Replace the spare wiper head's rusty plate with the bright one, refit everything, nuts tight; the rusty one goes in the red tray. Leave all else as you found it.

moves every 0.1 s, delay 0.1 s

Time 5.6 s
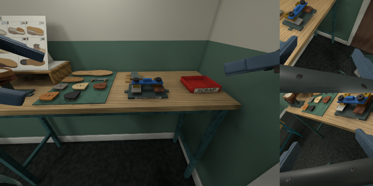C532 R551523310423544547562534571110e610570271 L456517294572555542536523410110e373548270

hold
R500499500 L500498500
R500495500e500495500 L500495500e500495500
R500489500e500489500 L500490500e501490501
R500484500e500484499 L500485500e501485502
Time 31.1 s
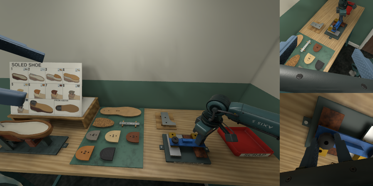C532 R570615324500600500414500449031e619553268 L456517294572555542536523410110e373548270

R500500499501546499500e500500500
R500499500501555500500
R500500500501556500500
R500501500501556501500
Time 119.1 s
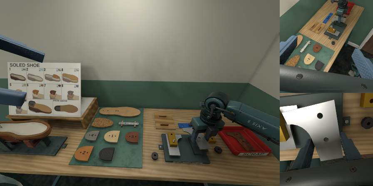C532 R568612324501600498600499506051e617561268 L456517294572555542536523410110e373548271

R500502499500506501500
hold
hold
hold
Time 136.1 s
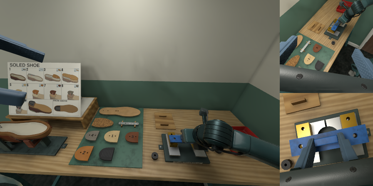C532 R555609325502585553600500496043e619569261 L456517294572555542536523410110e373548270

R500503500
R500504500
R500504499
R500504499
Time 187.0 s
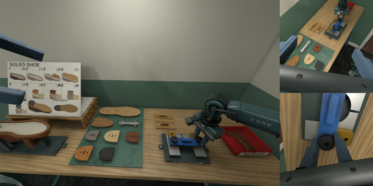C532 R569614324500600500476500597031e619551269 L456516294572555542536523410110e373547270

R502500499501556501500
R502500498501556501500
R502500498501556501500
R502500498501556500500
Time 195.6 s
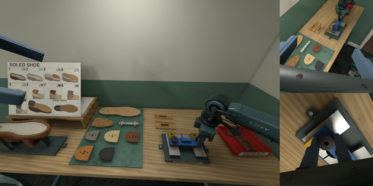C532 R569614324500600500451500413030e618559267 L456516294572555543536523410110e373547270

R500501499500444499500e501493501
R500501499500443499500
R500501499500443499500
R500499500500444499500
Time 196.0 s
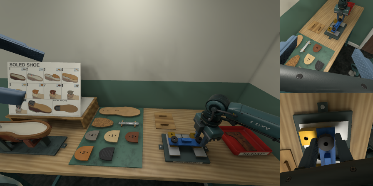C532 R569615324500600500522500402038e618557268 L456516294572555542536523410110e373547270

R500499500500444499500
R500500501500444499500
R500500501500444499500
R500500500500444499500
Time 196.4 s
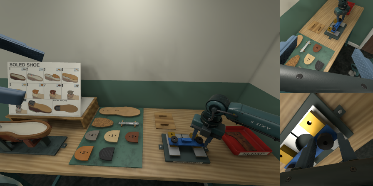C532 R569615324500600500587500450042e619556268 L456516294572555543536523410110e373547270

R500500500499444499500e500492502
R500500500499445499500
R500499501500445499500
R500500500500444499500
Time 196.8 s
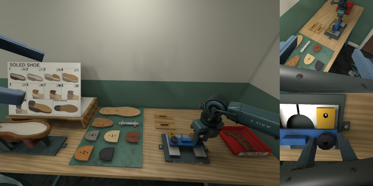C532 R569615324500600500596500530042e619553268 L456516294572555543536523410110e373547270

R501500500500444499500
R500500500499445499500
R500499500499445499500
R500500500499444499500
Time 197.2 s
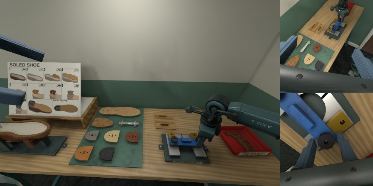C532 R569615324500600500543500590042e619552268 L456516294572555543536523410110e373547270

R500500500500444500500
R500500500500444500500
R500500500499445499500
R500500500499445498500
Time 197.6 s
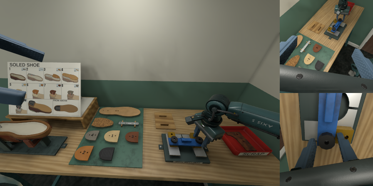C532 R569615324500600501463499593042e619552268 L456516294572555542536523410110e373547270

R500500500500444499500e500494501
R500500500500444499500
R500500500499444499500
R500500500499444499500
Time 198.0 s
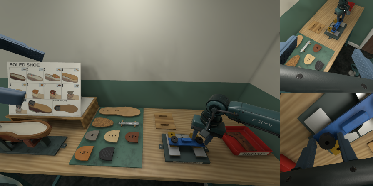C532 R569615324500600501407500536042e619550269 L456516294572555543536523410110e373547270

R500500500499445499500
R500500500500452499460
R500500500500490500460
R500500500500531501460
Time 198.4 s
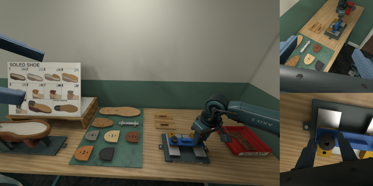C532 R569615324500600500408500460042e619549269 L456516294572555543536523410110e373547270

R500500500500551501467
R501500501501556500500e500499500
R501500501501556500500
R502500501501556501500
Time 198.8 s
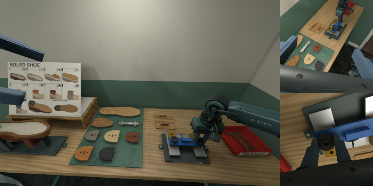C532 R569615324500600500402500519029e619550269 L456516294572555543536523410110e373547270

R502500501501556501500
R502500501501556501500
R502500500501557501500
R502500500502557501500
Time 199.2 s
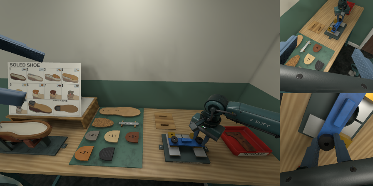C532 R569615324500600499447501584028e618551269 L456517294572555542536523410110e373548271

R503500500502556501500e502501497
R503500500502556501500
R503500499502556500500
R503500499502556500500
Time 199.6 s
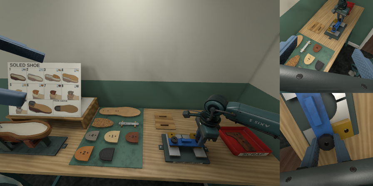C532 R569615324500600499526501597028e618553269 L456517294572555543536523410110e373548271

R503500499502556500500
R502500498501556500500e502500498
R502500498501557500500
R502500498501556500500
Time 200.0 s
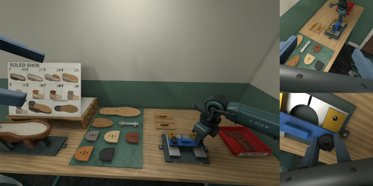C532 R569615325500600500588500547028e618554268 L456517294572555542536523410110e373548270

R502500498501556500500
R501501498501556501500
R501501498501556501500
R501501498501555501500
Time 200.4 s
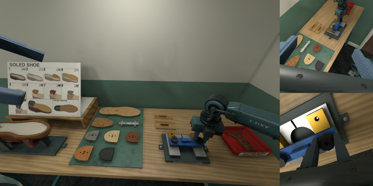C532 R569615325500600500594500466028e618555268 L456516294572555542536523410110e373547270

R501501498501555501500
R500501498501556501500e501502498
R500501498501556502500
R500501498502556502500
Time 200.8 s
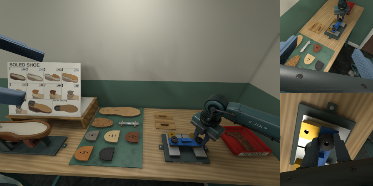C532 R569615325501600499539499408028e618557268 L456516294572555542536523410110e373547270

R500501499502556501500
R500501499501552501500
R500501499501532501500
hold
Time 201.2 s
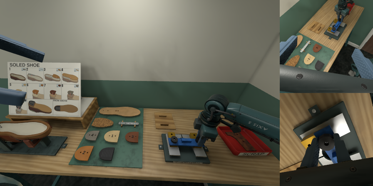C532 R569615324500600499461499408028e618559268 L456517294572555542536523410110e373548270

R500501500501502500500
hold
hold
R500501500501477500513
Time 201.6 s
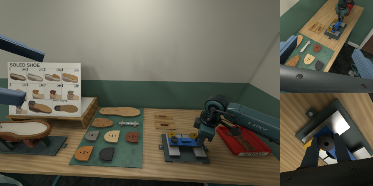C532 R569615324500600499452499413028e618559268 L456517294572555542536523410110e373548271

R500501500501454500500
R500500500501445500500e503492499
R500499500500444499500
R500499500500444499500
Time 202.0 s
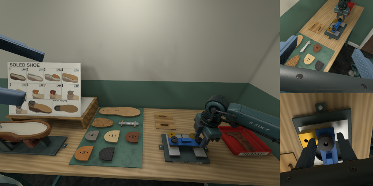C532 R569615324500600500512500401041e618558267 L456516294572555543536523410110e373547270

R500500500500444499500
R500500500500444499500
R500500500499444499500
R500500500499445499500
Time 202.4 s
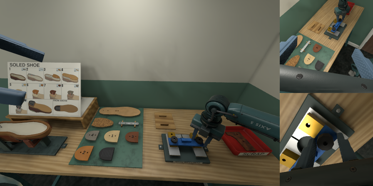C532 R569615324500600500582500442041e619556268 L456516294572555543536523410110e373547270

R500500500500445499500
R500500500500444499500
R500500500500444499500
R500500501499444499500
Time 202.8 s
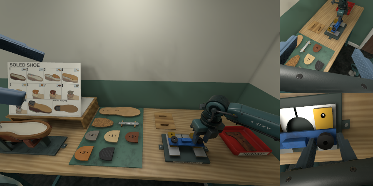C532 R569615324500600501598500520041e619555268 L456516294572555543536523410110e373547270

R500499500499445499500e500492502
R500499500499445499500
R500500500500444499500
R500500500500445499500
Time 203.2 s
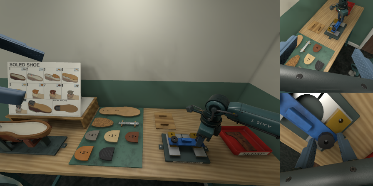C532 R569615324500600500552500586041e619552268 L456516294572555543536523410110e373547270

R500500500499445499500
R500500500499444499500
R500500500499444499500
R500500500500444499500
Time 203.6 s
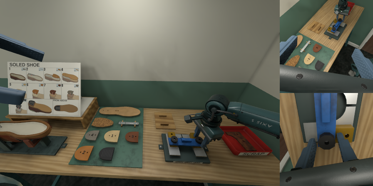C532 R569615324500600500472500596041e619551268 L456516294572555543536523410110e373547270

R500500500500445499500
R500500500500444499500
R500500500499444499500
R500500500499444499500e499494502
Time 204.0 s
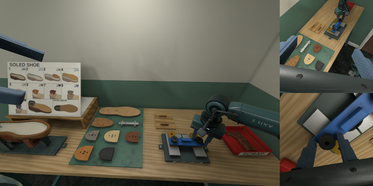C532 R569615324500600501411500546041e619551268 L456516294572555543536523410110e373547270

R500500500499444499500
R500500500500445499500
R500500500500452499460
R500499500500490500460
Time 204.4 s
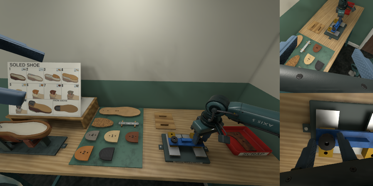C532 R569615324500600501406500467041e619549269 L456516294572555542536523410110e373548270

R500500500500531500460
R500501500500552501500
R501501501501556501500
R501501501501556501500
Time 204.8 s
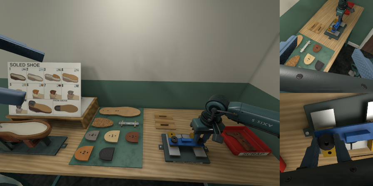C532 R569615324500600500400500509029e619550269 L456516294572555543536523410110e373548270

R501501501501556501500e501499499
R502501501501556502500
R502501501501555502500
R502501500502556502500
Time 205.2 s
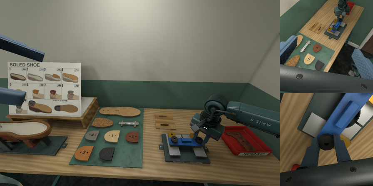C532 R569615324500600500439501579028e619550269 L456516294572555542536523410110e373547270

R502501500502556501500
R502501500502556501500
R503501500502557501500
R503501499502556501500
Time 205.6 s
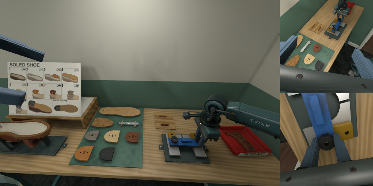C532 R569615324500600500516500599028e618552269 L456516294572555542536523410110e373547270

R503501499502556501500e502501497
R502501499501556501500
R502501498501556501500
R502501498501557501500
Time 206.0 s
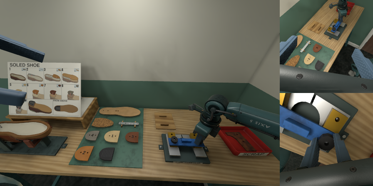C532 R569615325500600500583500556028e618553268 L456517294572555543536523410110e373548271

R502501498501556501500
R502501498500555501500
R501501498500556501500e501500499
R501501498501556502500
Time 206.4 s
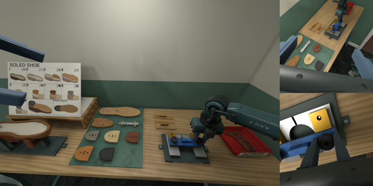C532 R569615325500600501597500477028e618555268 L456517294572555542536523410110e373548271

R501501498501556502500
R501501498501555502500
R500501498501556502500
R500501498501556502500
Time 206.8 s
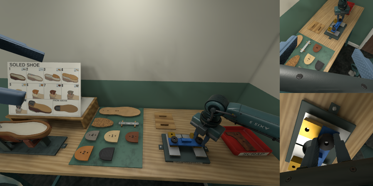C532 R569615325501600500549500413028e618556268 L456516294572555542536523410110e373547270

R500501499501556502500
R500501499502556502500
R500501499502552502500
R500501499502533502500e502501497
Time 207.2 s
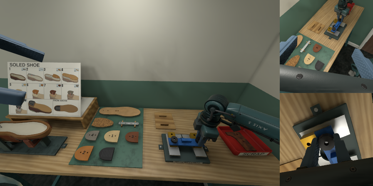C532 R569615324501600500470500405028e618558268 L456516294572555542536523410110e373547270

hold
R500501500501502501500
hold
R500501500501496500513
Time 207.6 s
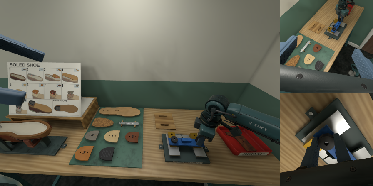C532 R569615325500600500451500413028e618559268 L456516294572555543536523410110e373548270

R500501500501478500500
R500501500500458500500
R500500500500449499500
R500500500500447499500
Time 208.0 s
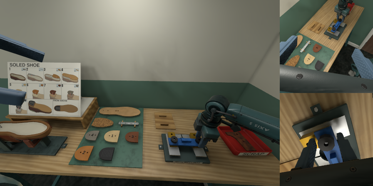C532 R569616324500600500490500400041e618558267 L456516294572555542536523410110e373548270

R500499500500447499500
R500499500500447499500
R500500500500446499500
R500500500499447499500
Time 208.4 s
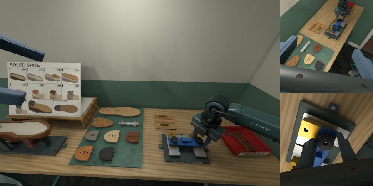C532 R569615324500600501563501423041e618557267 L456516294572555543536523410110e373547270

R500500500499447499500e500493502
R500500501500447499500
R500500500500447499500
R500500500500447499500
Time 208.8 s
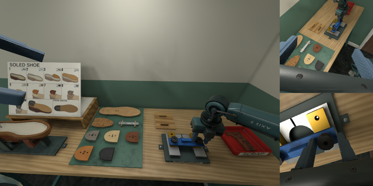C532 R569615325500600501600500490041e619555268 L456516294572555542536523410110e373547270

R500500500500446499500
R500500500500447499500
R500499500499447499500
R500499500499447499500
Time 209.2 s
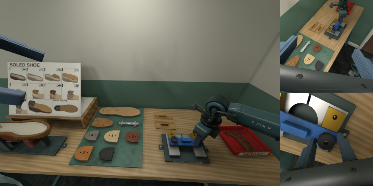C532 R569615324500600501577500564041e619554268 L456516294572555543536523410110e373547270

R500500500500447499500
R500501500500447499500
R500500500500447499500e500494501
R500500500500447499500
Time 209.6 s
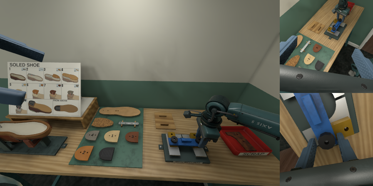C532 R569615324500600501509499600041e619553268 L456516294572555543536523410110e373547270

R500500500500446499500
R500500500499446499500
R500499500499447498500
R500500500500447498500
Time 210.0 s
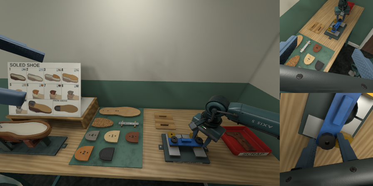C532 R569615324500600501436499577041e619551268 L456517294572555543536523410110e373548271

R500500500500447499500
R501500500500454499460
R500500500500491500460
R500500500500531501464
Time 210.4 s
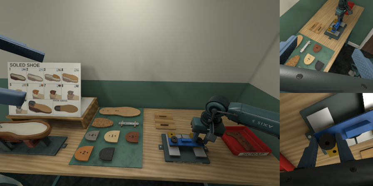C532 R569615324500600501402499520032e619551268 L456517294572555542536523410110e373548271

R501500500500551501500e500500500
R501500500500555501500
R501500500500556502500
R502500500501556502500
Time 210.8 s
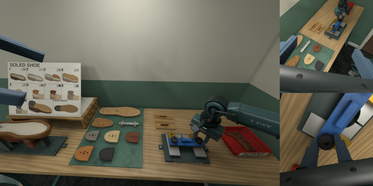C532 R569615324501600500439500579030e619551269 L456517294572555543536523410110e373548270

R502500500501556502500
R502501500501556501500e501500499
R502501499501556501500
R502501499501556501500
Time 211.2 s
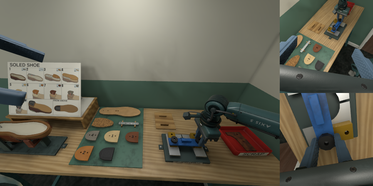C532 R569615325500600500515500599030e619552269 L456517294572555542536523410110e373548271

R502501499501556501500
R502501499501554500500
R502501499501544500500
R502501499501533500500
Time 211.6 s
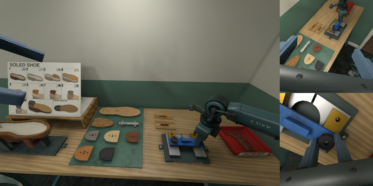C532 R569615325499600500580500559030e619553268 L456516294572555542536523410110e373547270

R502501499500528500500
R502501499500527500500
R501501499500527500500
R501501499500527500500
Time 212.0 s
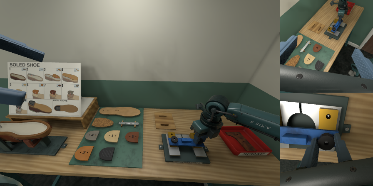C532 R569615325500600501597500523030e619554268 L456516294572555543536523410110e373547270

R501501499500527501500
R501501499500527501500
R501501499500527501500e501499499
R501501499500527501500
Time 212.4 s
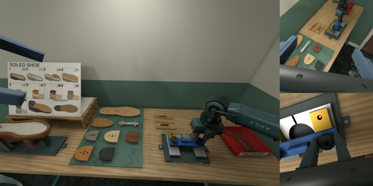C532 R569615325500600501599500484030e619555268 L456516294572555542536523410110e373547270

R501501499500527501500
R501501499500527501500
R501501499500527501500
R501501499500527501500
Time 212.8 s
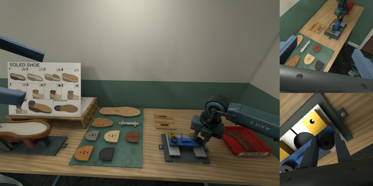C532 R569615325500600501586501449030e619555268 L456516294572555542536523410110e373547270

R501501499500527500500
R502501499500527500500
R502501500500527501500
R502501500500527501500
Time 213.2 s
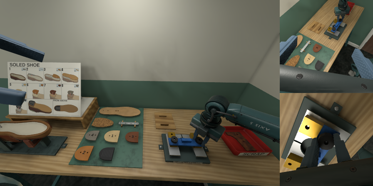C532 R569615324500600501561501421029e619556267 L456516294572555542536523410110e373547270

R502501500500521501500
R500500500500497500500
hold
hold
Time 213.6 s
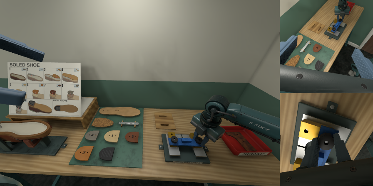C532 R569615325500600501551501414029e618557268 L456516294572555543536523410110e373547270

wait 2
R500500500500504500500
R500500500500510500500
R500500500500514500500
R500500500500514501500
